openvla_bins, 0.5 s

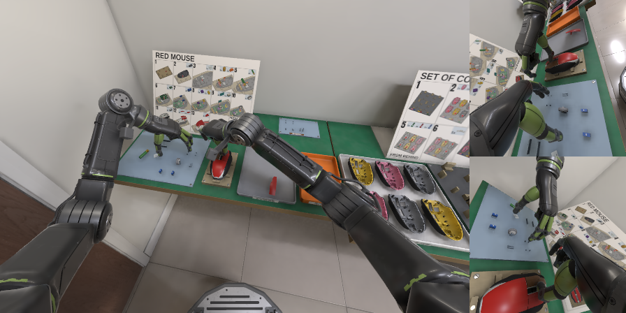R -75 -37 652, -10 45 89, -72 -65 25, 42, tips 14 7 117, 15 85 118, 6 44 74, -10 40 66, -21 39 60. L -209 -23 650, 0 67 74, -95 24 -21, 84, tips 15 3 125, 24 -96 126, 6 -96 125, -10 -40 66, -22 -39 60. Base. Head 0 48. Camera 522, 0 -67 -74

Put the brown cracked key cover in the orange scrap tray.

135 124 122 139 85 166 102 129 129 128 128 128 128 128 128 128 128 128 128 128 128 128 128 128 128 128 128 128 222 128 128 128 128 128 128 128 128 128 128 128 128 128 128 128 128 128 128 128 128
